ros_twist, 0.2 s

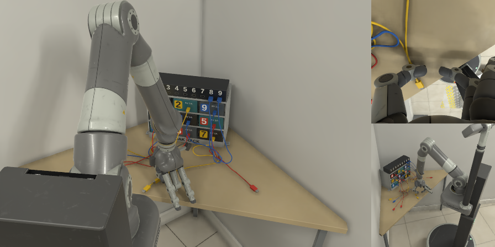R 479 -58 17, -5 2 -100, -76 -65 2, 25, tips 0 -26 158, 30 123 158, 0 23 160, -30 122 159. Base. Camera -419 -238 955, 80 10 -59, 12 -99 -1

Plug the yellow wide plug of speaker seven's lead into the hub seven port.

twist: {linear: {x: -0.007, y: -0.015, z: 0.004}, angular: {x: 0.00, y: 0.00, z: 0.00}}
gripper: {position: 0.024}
thumb: {thumb_x: 0.000, thumb_y: 0.000, thumb_z: 0.000}
index: {index_x: 0.000, index_y: 0.000, index_z: 0.000}
middle: {middle_x: 0.000, middle_y: 0.000, middle_z: 0.000}
ring: {ring_x: 0.000, ring_y: 0.000, ring_z: 0.000}
cmd_vel: {linear: {x: 0.000, y: 0.000}, angular: {z: 0.00}}
